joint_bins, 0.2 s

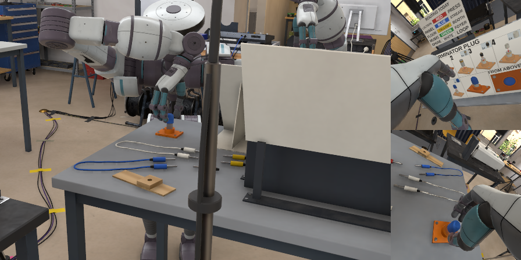R joints 158 22 -92 127 -86 113 -35, 565 9 71, 0 1 -100, 70 -71 -1, 38, tips 21 29 153, 34 88 154, 9 87 154. L joints 146 85 -48 120 98 -108 36, 500 448 288, 1 0 -100, -100 0 -1, 119, tips 22 14 152, 30 -130 154, 6 -130 154. Torso joints 192. Base. Camera 2045 73 515, -95 2 -32, 1 100 3

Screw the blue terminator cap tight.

124 143 135 143 102 108 70 78 128 129 129 128 128 128 128 128 128 128 127 128 128 128 127 129 255 128 128 128 128 128 128 128 128 128 128 128 128 128
